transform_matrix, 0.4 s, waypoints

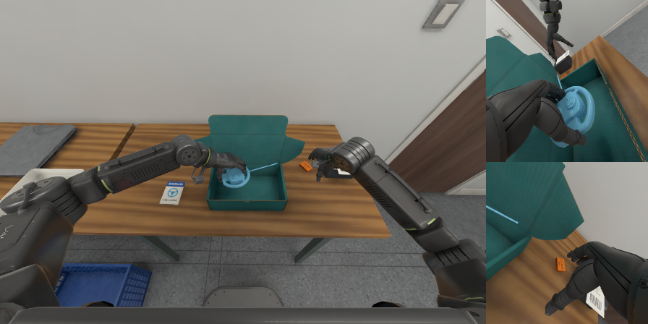R 517 -258 142, 0 0 -100, 100 0 0, 81, tips 13 -10 103, 18 89 104, 3 90 105, -11 90 102, -24 88 86. L 489 39 132, 5 -13 -99, -33 94 -14, 72, tips 13 2 104, 17 -83 105, 3 -83 105, -11 -85 102, -23 -77 91. Base. Head 0 50. Camera 131 0 639, 64 0 -77, 0 -100 0
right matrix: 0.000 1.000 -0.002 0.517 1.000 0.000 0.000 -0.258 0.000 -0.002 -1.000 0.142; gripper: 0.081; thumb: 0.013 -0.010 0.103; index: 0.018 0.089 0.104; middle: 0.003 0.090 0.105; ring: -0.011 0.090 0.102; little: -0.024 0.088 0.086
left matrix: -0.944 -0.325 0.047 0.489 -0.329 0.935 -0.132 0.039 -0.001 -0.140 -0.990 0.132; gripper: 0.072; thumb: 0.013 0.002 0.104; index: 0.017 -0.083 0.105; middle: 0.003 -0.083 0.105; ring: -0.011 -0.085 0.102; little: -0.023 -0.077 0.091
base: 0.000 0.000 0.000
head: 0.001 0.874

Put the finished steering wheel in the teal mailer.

right matrix: 0.000 1.000 -0.001 0.518 1.000 0.000 0.000 -0.258 0.000 -0.001 -1.000 0.142
left matrix: -0.944 -0.325 0.047 0.490 -0.329 0.935 -0.133 0.040 -0.001 -0.141 -0.990 0.085; gripper: 0.058; thumb: 0.013 -0.028 0.102; index: 0.017 -0.064 0.106; middle: 0.003 -0.074 0.105; ring: -0.010 -0.080 0.103
